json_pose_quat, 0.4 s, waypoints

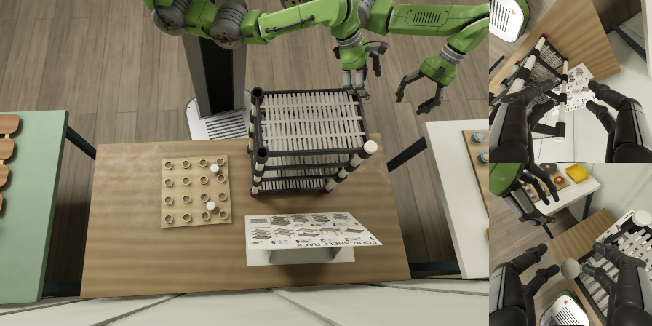R 452 349 500, 43 44 -79, 72 -69 1, 69, tips 18 -43 147, 18 42 147, -18 26 143, -18 -26 143. L 512 499 438, 30 -36 -88, 77 63 0, 52, tips 18 34 147, 18 -34 147, -18 -34 147, -18 34 147. Base. Camera 862 -130 1266, -32 10 -94, 24 97 2
{"right": {"position": [0.452, 0.349, 0.500], "rotation": [0.126, -0.869, -0.373, -0.301], "gripper": 0.069, "thumb": [0.018, -0.043, 0.147], "index": [0.018, 0.042, 0.147], "middle": [-0.018, 0.026, 0.143], "ring": [-0.018, -0.026, 0.143]}, "left": {"position": [0.512, 0.499, 0.438], "rotation": [0.220, 0.415, 0.877, -0.103], "gripper": 0.052, "thumb": [0.018, 0.034, 0.147], "index": [0.018, -0.034, 0.147], "middle": [-0.018, -0.034, 0.147], "ring": [-0.018, 0.034, 0.147]}, "base": [0.000, 0.000, 0.000]}

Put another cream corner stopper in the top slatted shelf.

{"right": {"position": [0.452, 0.293, 0.517], "rotation": [0.129, -0.870, -0.371, -0.299], "gripper": 0.066, "thumb": [0.019, -0.040, 0.147], "index": [0.018, 0.039, 0.147], "middle": [-0.018, 0.035, 0.147], "ring": [-0.018, -0.036, 0.147]}, "left": {"position": [0.511, 0.499, 0.439], "rotation": [0.220, 0.414, 0.877, -0.104], "middle": [-0.018, -0.034, 0.146], "ring": [-0.018, 0.034, 0.146]}, "base": [0.000, -0.001, -0.001]}
